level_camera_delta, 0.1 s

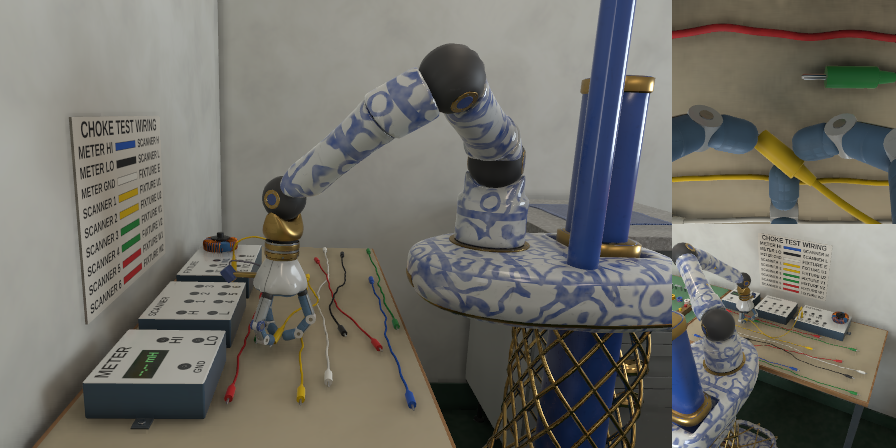R -91 391 834, -3 100 -4, 47 5 88, 20, tips 0 -25 132, 12 7 133, -13 7 132. Base. Camera 1210, 1 21 98, 100 -3 0

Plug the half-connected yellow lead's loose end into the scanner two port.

R500500500500500500499t500500500i500500499m501500500 B500500500
